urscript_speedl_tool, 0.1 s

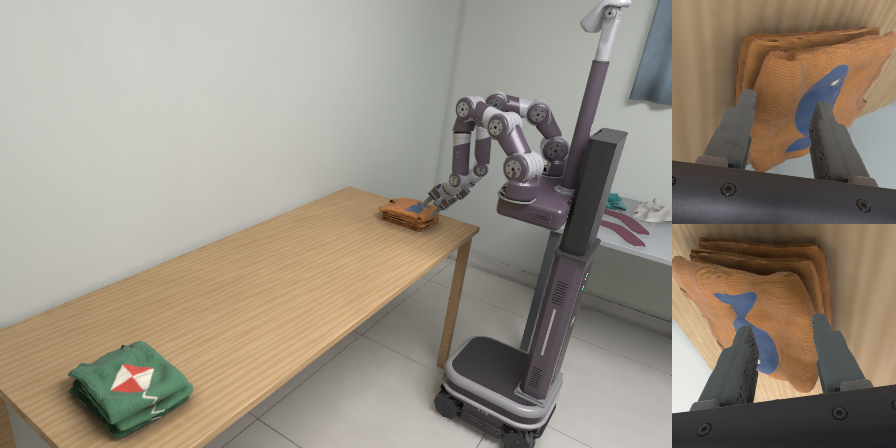R 522 811 2123, -59 79 16, 65 58 -49, 46. L 451 812 2031, -35 80 48, -65 -58 49, 46. Base. Camera 920, 3 41 91, 100 -7 0

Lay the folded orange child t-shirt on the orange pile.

speedl(in_tool([0.000, -0.020, -0.018, -0.39, 0.17, 0.06]), a=5) # right
rq_move(131) # right
speedl(in_tool([0.000, 0.015, -0.018, 0.41, 0.06, -0.04]), a=5) # left
rq_move(131) # left
set_base([0.000, 0.000, 0.00])
